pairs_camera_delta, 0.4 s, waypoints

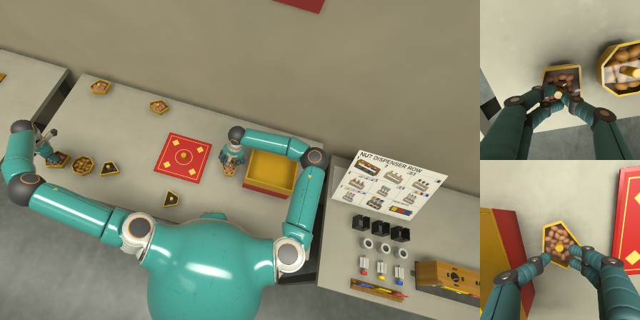R -42 8 1267, -14 43 89, -95 -31 1, 26, tips 0 -22 145, 12 21 146, -12 21 147. L -786 -5 1177, -15 42 89, 86 51 -9, 0, tips 0 10 144, 12 -13 147, -12 -1 142. Base. Camera 1208, 14 -42 -89

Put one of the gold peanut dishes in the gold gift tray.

R: position x=+0 y=+0 z=+1 grip=-7 thumb thumb_x=+0 thumb_y=+4 thumb_z=+0 index index_x=+0 index_y=-4 index_z=+0 middle middle_x=+0 middle_y=-5 middle_z=+0 | L: position x=-1 y=+0 z=+0 rotation rx=-0.2 ry=-0.1 rz=-0.4 thumb thumb_x=+0 thumb_y=-6 thumb_z=-2 index index_x=+0 index_y=+10 index_z=-4 middle middle_x=+0 middle_y=-3 middle_z=+2 | base forward=+0 left=+0 turn_left=+0.0
